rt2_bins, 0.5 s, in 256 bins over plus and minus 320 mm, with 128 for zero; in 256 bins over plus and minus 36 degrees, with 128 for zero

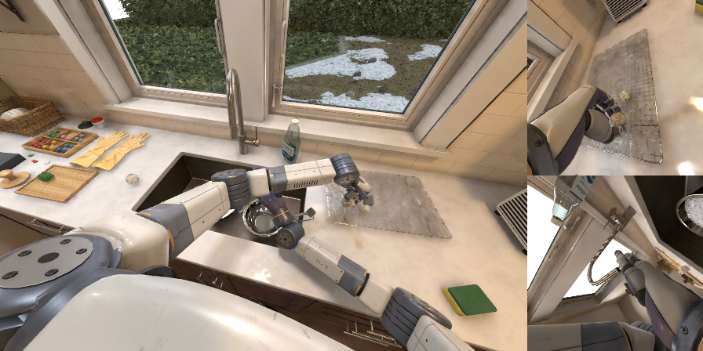R 500 168 1128, 30 36 88, 56 68 -47, 29, tips 56 104 74, 27 143 97, 4 153 102, -18 145 98, -40 123 85. L 592 -138 988, 0 1 -100, -65 76 0, 24, tips 15 -26 125, 21 -66 126, 4 -65 126, -13 -58 121, -28 -60 109. Base. Head 22 48. Camera 123 29 1548, 62 25 -74, 38 -93 0

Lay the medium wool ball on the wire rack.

0 128 128 128 128 128 128 178 128 128 128 128 128 128 128 128 128 128 128 128 128 128 128 128 128 116 128 128 128 177 128 132 128 128 125 128 128 125 128 128 124 128 128 124 128 128 128 128 128 128
